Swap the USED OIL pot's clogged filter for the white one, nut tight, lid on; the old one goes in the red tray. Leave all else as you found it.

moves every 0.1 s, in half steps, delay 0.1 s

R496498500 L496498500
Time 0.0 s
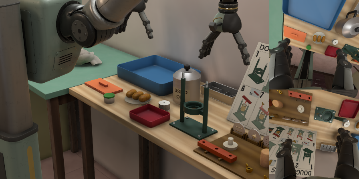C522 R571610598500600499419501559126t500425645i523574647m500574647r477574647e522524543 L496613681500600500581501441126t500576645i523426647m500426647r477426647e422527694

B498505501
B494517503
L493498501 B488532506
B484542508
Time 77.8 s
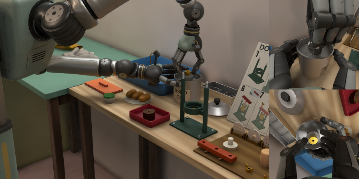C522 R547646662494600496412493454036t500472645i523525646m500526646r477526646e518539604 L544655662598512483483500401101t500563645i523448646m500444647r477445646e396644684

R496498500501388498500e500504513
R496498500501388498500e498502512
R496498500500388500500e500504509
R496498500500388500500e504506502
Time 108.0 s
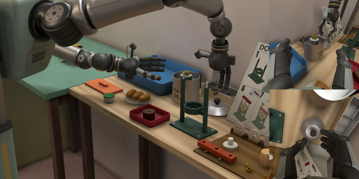C522 R574656637502600505543494590037t500472645i523526647m500526647r477526647e526555581 L520648666598512483483500402126t500575645i523426646m500426646r477426646e383626717

R496514498501500498500
R496502500
hold
hold
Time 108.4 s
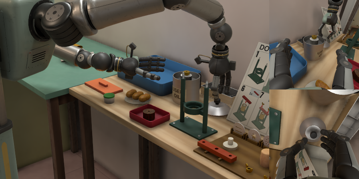C522 R574659637503600506542493590037t500472645i523526647m500526647r477526647e526556581 L520648667598512483483500402126t500575645i523426646m500426646r477426646e383626717

hold
R496508500t500499500i500501500m500501500r500501500
R494520499t500503500i500498500m500497500r500498500
R494526499t500506500i500494500m500494500r500495500
R496522498t500510500i500491500m500490500r500491500
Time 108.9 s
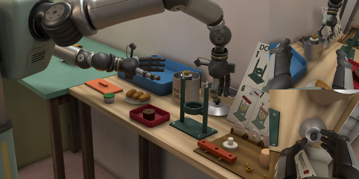C522 R573663638503600506542494590033t500474645i523525647m500524647r477525647e527557581 L520648667598512483483500402126t500575645i523426646m500426646r477426646e383626717

R496512498t500511500i500489500m500489500r500489500
Rt500511500i500489500m500494500r500488500
Rt500501500i500494500m500499500r500495500
R496498498i500495500m500499499r500495500
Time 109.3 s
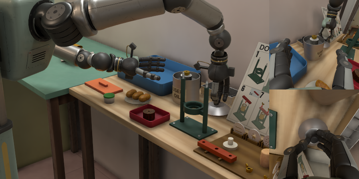C522 R573665637503600506542493590021t500481646i523513647m500519648r477513647e527558581 L520648666598512483483500402126t500575645i523426646m500426646r477426646e383626717

R496498498t500506497i500499499m500493498r500499499
Rt500512495i500497498m500491497r500497498
Rt500516494i500496498m500489497r500496498
hold
Rt500512495i500498499m500488496
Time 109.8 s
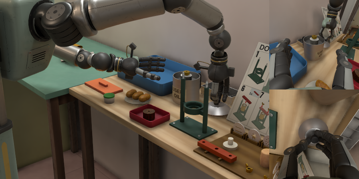C522 R573665637503600506542493590018t500484645i523509645m500520648r477510645e527558581 L520648667598512483483500402126t500575645i523426646m500426646r477426646e383626717

R497484501m500486495
R497468501t500511496i500499499m500485495
R496442500
R496420500
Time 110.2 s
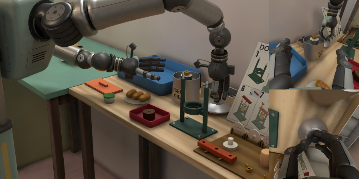C522 R573660637503600506542493590018t500485644i523508644m500521648r477508645e526555580 L520648667598512483483500402126t500575645i523426646m500426646r477426646e383626717

R495410502500498500500
R490410506500494500500
R481412517498486499500
R469418528497476501500
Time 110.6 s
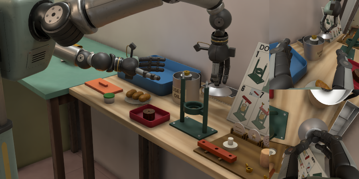C522 R572642638503600506540493592018t500485644i523507644m500521648r477508645e523547578 L520648667598512483483500402126t500575645i523426646m500426646r477426646e383626717

R449430547499460502500
R434442562500448500500
R424458568500440500500e486470538
R423474570500438500500e489478544
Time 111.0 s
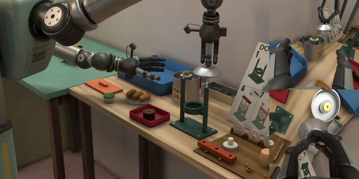C522 R561628649501600506508494599018t500485644i523507644m500521648r477508645e519538584 L520648667598512483483500402126t500575645i523426646m500426646r477426646e383626717

R431498565500444500500
R441518554502454501500
R465528531502472501500
R485526510t500509496m500483494
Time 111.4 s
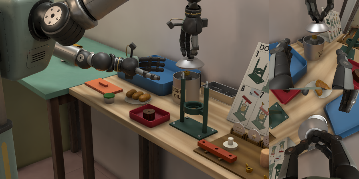C522 R547629662498600506470494595018t500485644i523507644m500521648r477508645e518537591 L520648667598512483483500402126t500575645i523426646m500426646r477426646e383626717

R496514500
R496504498
hold
hold
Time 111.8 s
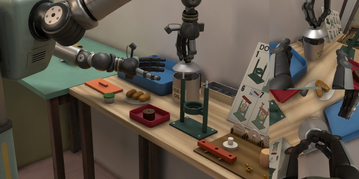C522 R547632663498600506468494595018t500485644i523507644m500521648r477508645e519538592 L520648666598512483483500402126t500575645i523426646m500426646r477426646e383626717

hold
hold
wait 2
R498498499
R499498497
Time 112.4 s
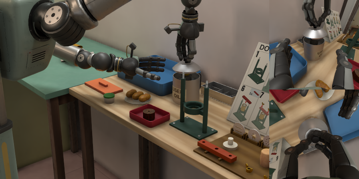C522 R547632663498600506468493595018t500485644i523507644m500521648r477508645e519538591 L520648667598512483483500402126t500575645i523426646m500426646r477426646e383626717

hold
hold
hold
R496500500
R496504500
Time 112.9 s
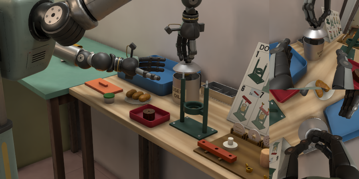C522 R547633663498600506468493595018t500485644i523507644m500521648r477508645e519538591 L520648667598512483483500402126t500575645i523426646m500426646r477426646e383626717

R496506500
R496508500
R496508500
R496508498
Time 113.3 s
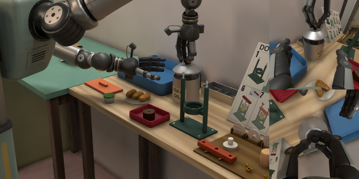C522 R547635663498600506468494595018t500485644i523507644m500521648r477508645e519539592 L520648667598512483483500402126t500575645i523426646m500426646r477426646e383626717

R498508499
R498508499
R496508498
R496508498
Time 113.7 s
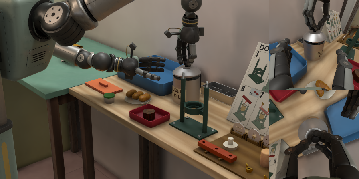C522 R547637663498600506468494595018t500485644i523507644m500521648r477508645e520540592 L520648667598512483483500402126t500575645i523426646m500426646r477426646e383626717

R496508500
R496508500t500509497
R496508500
R498508499
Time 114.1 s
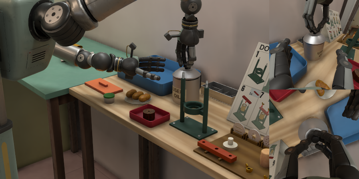C522 R547639663498600506468494595018t500485645i523507644m500520648r477508645e520541592 L520648667598512483483500402126t500575645i523426646m500426646r477426646e383626717

R498508499
R496508498
R496496498
hold
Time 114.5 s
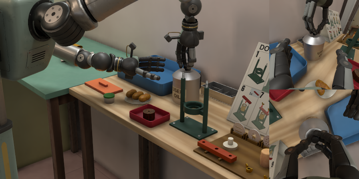C522 R547640663498600507468493595018t500484645i523507644m500520647r477508645e520541592 L520648667598512483483500402126t500575645i523426646m500426646r477426646e383626717

hold
hold
hold
hold
Rt500506498m500490497
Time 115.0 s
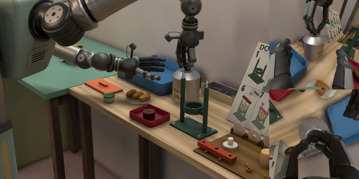C522 R547640663498600506468493595018t500484645i523507644m500520647r477508645e520541592 L520648667598512483483500402126t500575645i523426646m500426646r477426646e383626717

Rt500501500m500498500
Rt500499500m500501500r500501500
R496496498i500501500
Rt500499499i500502500m500500499r500502500
R497494501i500503500m500501499r500502500
R497486501t500496499i500505500m500504499r500505500
R496474500t500492500i500511502m500507500r500511501
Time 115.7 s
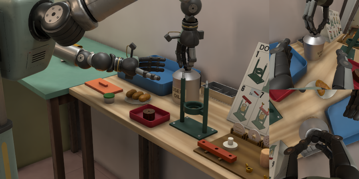C522 R547639663498600506468494595022t500482645i523509644m500522647r477510645e520540592 L520648667598512483483500402126t500575645i523426646m500426646r477426646e383626717

R496456498t500489500i500515502m500508499r500515501
R495440497t500488500i500516502m500509499r500516501
R488434493t500491500i500513501m500507500r500512501
R480436487t500494500m500503500
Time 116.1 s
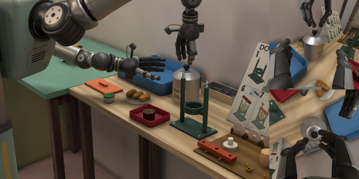C522 R547629662498600506469493595042t500471645i523525646m500531646r477526646e517535590 L520648667598512483483500402126t500575645i523426646m500426646r477426646e383626717

R470438479
R463444475i500502500m500498500r500502500
R467458477
R478474486
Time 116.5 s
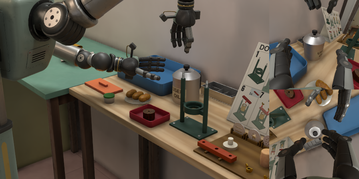C522 R540616657498600507469493595047t500467645i523530646m500532646r477531646e514531583 L520648666598512483483500402126t500575645i523426646m500426646r477426646e383626717

R489488494
hold
hold
hold
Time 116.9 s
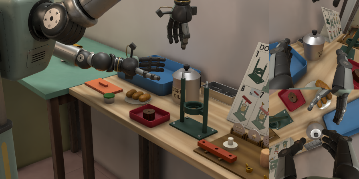C522 R539615657498600506469493595046t500467645i523531646m500531647r477531646e514530582 L520648667598512483483500402126t500575645i523426646m500426646r477426646e383626717

hold
hold
hold
hold
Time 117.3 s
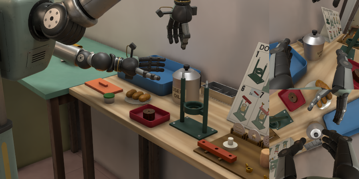C522 R539615657498600506469494595046t500467645i523531646m500531647r477531646e514530582 L520648666598512483483500402126t500575645i523426646m500426646r477426646e383626717

hold
hold
hold
hold
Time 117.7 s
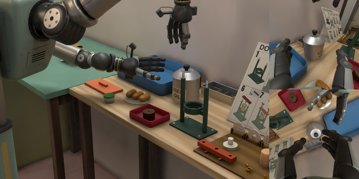C522 R539615657498600506469494595046t500467645i523531646m500531647r477531646e514530582 L520648667598512483483500402126t500575645i523426646m500426646r477426646e383626717

done
